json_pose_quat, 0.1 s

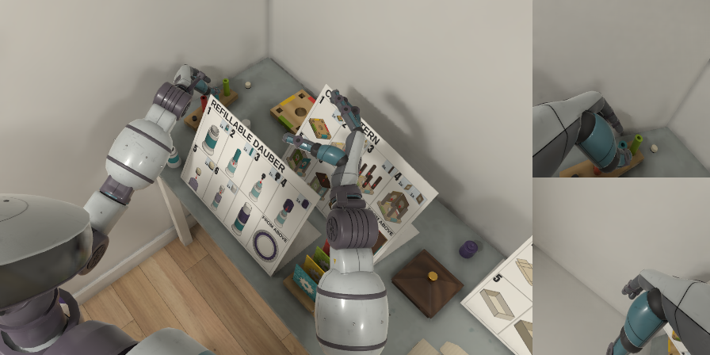R 662 -62 419, 24 97 7, 95 -25 17, 119, tips 21 -13 152, 30 130 154, 6 130 155. L 831 387 113, 66 -26 -71, -37 -93 -1, 20, tips 21 -30 153, 23 -86 155, 9 -54 93. Base. Camera 74 -327 1191, 44 29 -85, 55 -83 0
{"right": {"position": [0.662, -0.062, 0.419], "rotation": [0.400, -0.499, -0.464, -0.613], "gripper": 0.119, "thumb": [0.021, -0.013, 0.152], "index": [0.030, 0.130, 0.154], "middle": [0.006, 0.130, 0.155]}, "left": {"position": [0.831, 0.387, 0.113], "rotation": [0.070, 0.908, -0.177, 0.375], "gripper": 0.020, "thumb": [0.021, -0.030, 0.153], "index": [0.023, -0.086, 0.155], "middle": [0.009, -0.054, 0.093]}, "base": [0.000, 0.000, 0.000]}

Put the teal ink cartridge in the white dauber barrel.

{"left": {"position": [0.833, 0.388, 0.108]}}
